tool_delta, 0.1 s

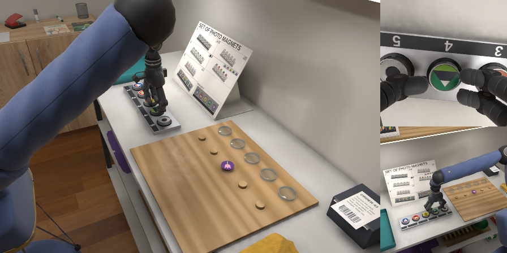R -131 626 1029, 0 100 1, -47 0 88, 37, tips 0 -31 159, 15 29 161, -15 29 160. Base. Camera 672, 0 57 82, 100 0 0

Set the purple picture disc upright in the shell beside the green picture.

R495477480500500500501t500499500i500500500m500500500
